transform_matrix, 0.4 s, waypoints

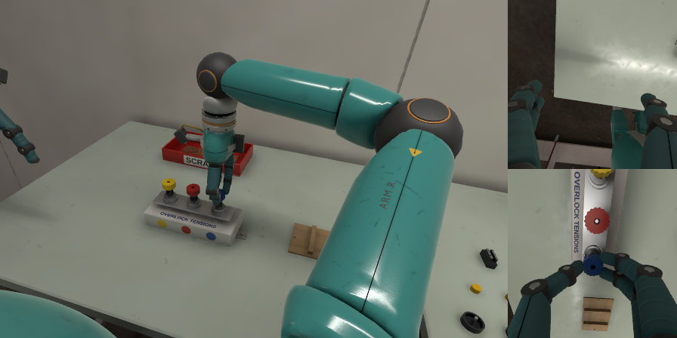R 499 -85 105, 0 0 -100, 100 1 0, 18, tips 0 -19 145, 12 17 146, -12 16 146. L 430 319 180, 0 0 -100, 0 -100 0, 126, tips 0 75 145, 12 -74 147, -12 -74 147. Base. Camera 27 -204 482, 83 9 -55, 15 -99 6
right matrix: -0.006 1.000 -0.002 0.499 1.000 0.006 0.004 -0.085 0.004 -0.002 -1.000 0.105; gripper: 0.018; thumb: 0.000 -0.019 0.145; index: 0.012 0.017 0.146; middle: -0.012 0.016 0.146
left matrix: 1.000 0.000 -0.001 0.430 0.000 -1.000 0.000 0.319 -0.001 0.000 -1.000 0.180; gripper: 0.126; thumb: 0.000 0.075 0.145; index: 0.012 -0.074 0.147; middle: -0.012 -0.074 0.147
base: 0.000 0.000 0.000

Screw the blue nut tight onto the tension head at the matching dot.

right matrix: 0.819 0.573 0.001 0.499 0.573 -0.819 0.010 -0.085 0.007 -0.008 -1.000 0.105; gripper: 0.003; thumb: 0.000 -0.007 0.141; index: 0.012 0.009 0.143; middle: -0.012 0.009 0.143
left matrix: 1.000 0.000 -0.001 0.430 0.000 -1.000 0.000 0.318 -0.001 0.000 -1.000 0.180
